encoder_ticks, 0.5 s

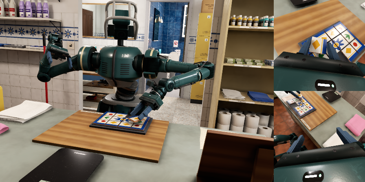R joints 10 64 44 144 -71 92 -11, 302 -255 251, 57 54 -62, 80 -52 29, 110. L joints 92 78 -104 121 -99 28 0, 482 231 72, 59 -52 -61, -70 -72 -6, 54. Torso joints 341. Base. Camera 1425 441 413, -95 -22 -23, -23 97 5
2163,2775,2552,3684,1243,3094,1928,110,3093,2940,870,3429,923,2363,2045,54,341,0,0,2048

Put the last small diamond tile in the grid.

2162,2774,2552,3684,1243,3094,1928,110,3055,2956,908,3406,1307,2441,1523,48,341,0,0,2048
